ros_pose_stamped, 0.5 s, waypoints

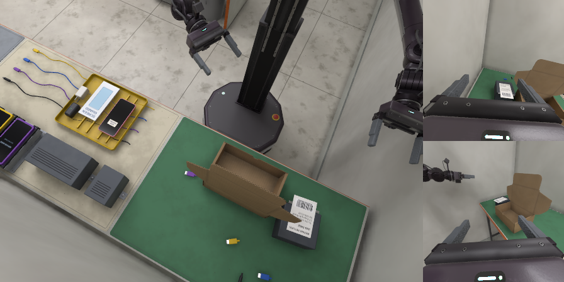R 320 -81 254, 42 88 -23, 90 -44 0, 110. L 389 446 292, 98 8 -20, 10 -99 11, 110. Base. Camera 825 95 910, -36 -13 -93, -45 89 5
right_pose: {position: {x: 0.3196, y: -0.0815, z: 0.2538}, orientation: {x: -0.664, y: -0.417, z: -0.525, w: 0.329}}
right_gripper: {position: 0.1100}
left_pose: {position: {x: 0.3891, y: 0.4465, z: 0.2921}, orientation: {x: 0.770, y: 0.075, z: 0.633, w: 0.010}}
left_gripper: {position: 0.1100}
base: {forward: 0.0000, left: 0.0000, turn_left: 0.000}

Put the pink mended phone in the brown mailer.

right_pose: {position: {x: 0.3282, y: -0.0904, z: 0.2499}, orientation: {x: -0.665, y: -0.414, z: -0.524, w: 0.334}}
left_pose: {position: {x: 0.3982, y: 0.4373, z: 0.2919}, orientation: {x: 0.773, y: 0.072, z: 0.630, w: 0.006}}
base: {forward: 0.0466, left: -0.0396, turn_left: -0.017}
